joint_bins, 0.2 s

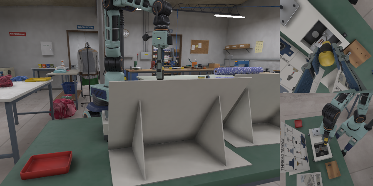R joints 51 13 52 104 -11 68 156, 452 -40 251, 0 0 -100, -49 87 0, 31. Torso joints 359. Base. Camera 960 -654 318, -71 68 -20, 69 72 0

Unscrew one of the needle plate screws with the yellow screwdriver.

133 131 135 130 124 126 106 0 128 128 128 128
